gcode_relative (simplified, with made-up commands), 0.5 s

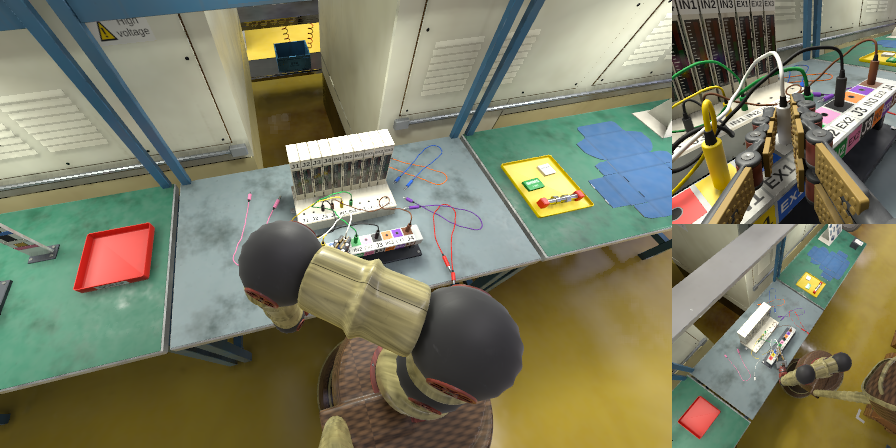R 424 62 145, 69 -71 -12, -71 -70 1, 12. Base. Camera 41 179 922, 50 -12 -85, -23 -97 0

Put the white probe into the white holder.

G91 G1 X-0.5 Y0.5 Z-0.3 A-0.2 B0.0 C0.0 S23.4
